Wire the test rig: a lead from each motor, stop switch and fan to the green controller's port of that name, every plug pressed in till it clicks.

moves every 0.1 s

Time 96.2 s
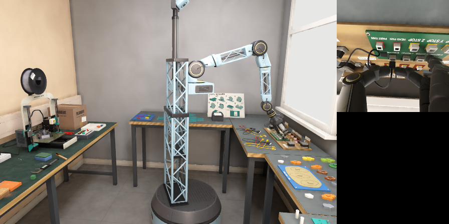C512 R739645701558581490515502599008t500482660i530595677m500513661r470597676e673476707

hold
hold
hold
R500500500
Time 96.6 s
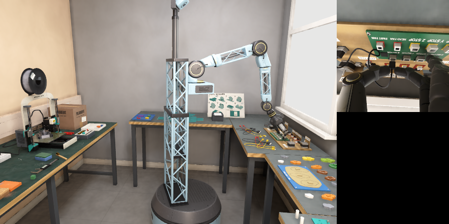C512 R739645701558581490515502599008t500482660i530595677m500513661r470597676e673476707

hold
hold
hold
hold
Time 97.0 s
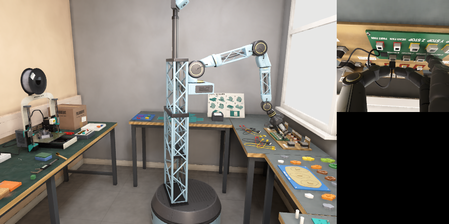C512 R739645702558581490515502599008t500482660i530595677m500513661r470597676e673476708

R500500500500500501500
R500501500500500502500
R500503500
R500504500
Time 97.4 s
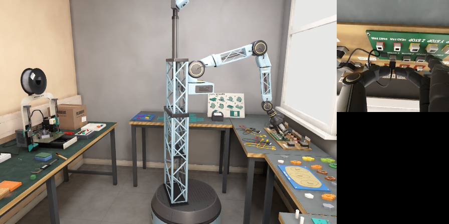C512 R739646702557582490515502599008t500482660i530595677m500513660r470597676e673476708

Rm500470480r500499500
hold
hold
R499502499r500498500
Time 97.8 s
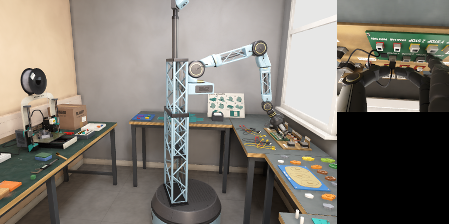C512 R739646702557582490515502599008t500481660i530595677m500513661r470596676e673476708

R499502498
hold
hold
R500503499
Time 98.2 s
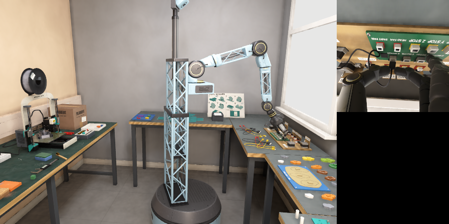C512 R739646701557582490515502599008t500481660i530595677m500513660r470594676e673476708

R500504499
hold
hold
R499502499500503501500
R499501499500505501500
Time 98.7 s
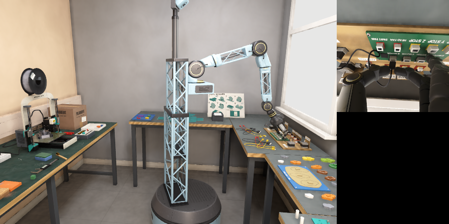C512 R739646701556582489516502599008t500481660i530595677m500513660r470594676e673476709

R500499499
R500498499
hold
hold
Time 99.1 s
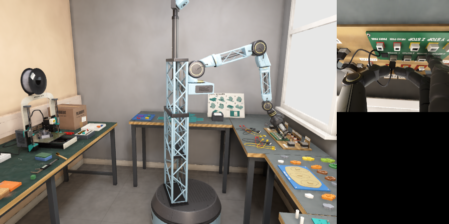C512 R739646701556582487519502598008t500481660i530595676m500513660r470594676e673476711

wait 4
R500500499
hold
hold
hold
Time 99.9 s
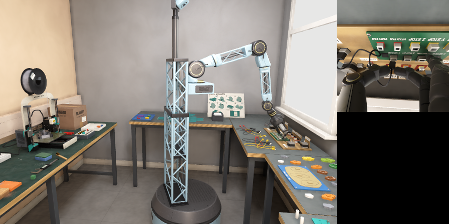C512 R739646701556582487519502598008t500481660i530596676m500513661r470594676e672476711

R500500500t500522484m500471481
R500500501
hold
R500501500
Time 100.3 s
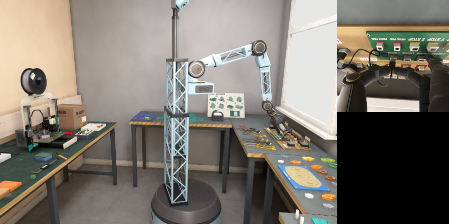C512 R739645701556582487519502598008t500481660i530596676m500513661r470594676e672476711

R500502500
R500503500
R500503500
R500504500
R500505500
